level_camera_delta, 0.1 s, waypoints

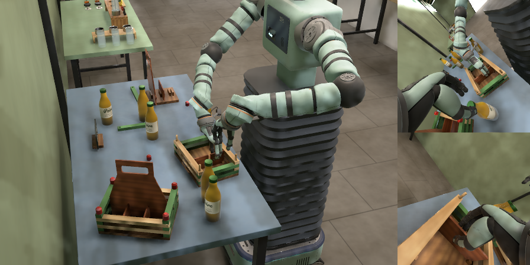R 53 959 1329, -1 100 -8, 42 -7 -90, 19, tips 12 23 104, 18 54 105, 4 55 106. L 73 776 1139, 0 100 0, 54 0 -84, 34, tips 13 -16 105, 18 -62 106, 4 -63 106. Base. Camera 1019, 0 54 84, 100 1 0

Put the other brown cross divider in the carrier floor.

R499485500500500500501t500501500i500501500m500501500 L500500500500500500501t500500500i500500500m500500500
